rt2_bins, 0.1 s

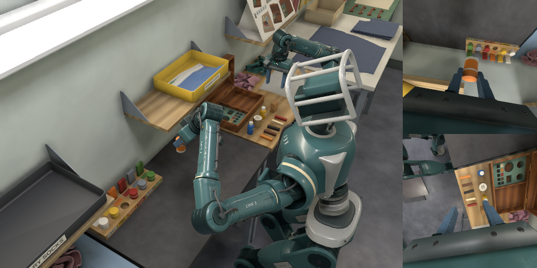R 311 -304 1081, 0 0 -100, 100 -1 0, 58. L 417 272 1127, 57 -5 -82, 10 99 1, 32. Base. Camera -134 1045 1958, 40 -65 -65, -85 -52 0

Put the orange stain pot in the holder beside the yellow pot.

0 128 128 128 128 128 128 120 128 136 117 127 129 130 204 128 128 128
